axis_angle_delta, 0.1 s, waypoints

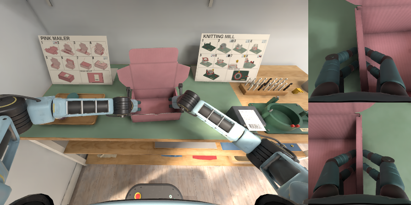R 565 -128 831, 60 4 -80, 7 -100 0, 6, tips 19 -11 128, 19 11 128, -19 11 129, -19 -11 129. L 544 122 827, 61 -2 -80, -2 -100 1, 5, tips 19 11 129, 19 -10 129, -19 -8 128, -19 13 128. Base. Head 0 51. Camera 131 0 1370, 63 0 -78, 0 -100 0

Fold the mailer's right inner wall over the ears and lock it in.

right position: -2.0 0.2 0.0; rotation: 0.00 -0.23 -0.97 4.1; gripper: 0.1; thumb: 0.0 0.1 0.0; index: 0.0 -0.4 -0.2; middle: 0.0 -0.4 -0.2; ring: 0.0 0.4 -0.2
left rotation: 0.71 -0.37 0.60 1.2; gripper: 0.0; thumb: 0.0 -0.3 -0.1; index: -0.1 0.4 -0.2; middle: -0.1 0.3 -0.1; ring: -0.1 -0.7 -0.3
base: 0.0 0.0 0.0
